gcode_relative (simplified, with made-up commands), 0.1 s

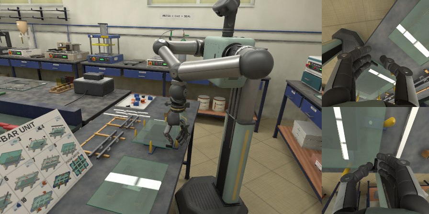R 312 41 925, -5 -11 -99, -21 -97 11, 14, tips 0 -15 144, 23 12 146, 0 16 146, -23 14 147. L 410 376 990, -1 1 -100, 98 18 -1, 20, tips 0 20 144, 23 -18 146, 0 -18 146, -23 -19 146. Base. Camera 601 1156 1456, -14 -92 -36, -99 14 3

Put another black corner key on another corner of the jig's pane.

T1 G91 G1 X0.2 Y-0.2 Z0.9 A0.0 B0.0 C0.0 S19.1
T2 G91 G1 X0.0 Y0.0 Z0.0 A0.0 B0.0 C0.0 S20.0
